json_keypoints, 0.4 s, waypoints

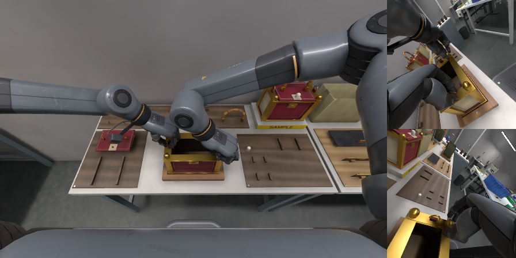R 353 -90 931, -1 0 -100, -29 -96 0, 24, tips 17 27 123, 25 68 124, 6 67 125, -13 41 66. L 393 87 927, 0 0 -100, 0 100 0, 0, tips 17 -37 123, 24 -52 124, 6 -53 124, -14 -43 56. Base. Head 0 55. Camera 121 0 1405, 57 0 -82, 0 -100 0
{"right": {"points": [353.7, -89.4, 1051.2, 359.4, -68.4, 931.1, 346.4, -110.6, 931.2], "thumb": [16.9, 26.6, 123.4], "index": [25.4, 67.6, 124.3], "middle": [5.6, 67.0, 124.9], "ring": [-13.1, 40.6, 66.2]}, "left": {"points": [392.3, 87.7, 1046.7, 392.8, 97.3, 926.7, 392.8, 77.3, 926.7], "thumb": [16.9, -37.3, 122.6], "index": [24.0, -52.4, 123.7], "middle": [5.6, -53.2, 124.2], "ring": [-13.6, -43.2, 56.0]}, "base": [0.0, 0.0, 0.000], "head": [-0.001, 0.960]}

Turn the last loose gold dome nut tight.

{"right": {"points": [352.7, -89.4, 1049.3, 341.6, -70.8, 929.3, 364.0, -108.5, 929.4], "thumb": [16.6, 27.1, 123.6], "middle": [5.6, 66.9, 124.9], "ring": [-13.4, 40.7, 65.8]}, "left": {"points": [393.6, 88.6, 1041.8, 393.8, 98.4, 921.8, 393.9, 78.4, 921.8], "thumb": [25.2, -74.3, 102.6], "index": [22.0, -30.7, 111.8], "middle": [5.6, -34.7, 113.9], "ring": [-13.5, -43.2, 56.0]}, "head": [0.001, 0.960]}
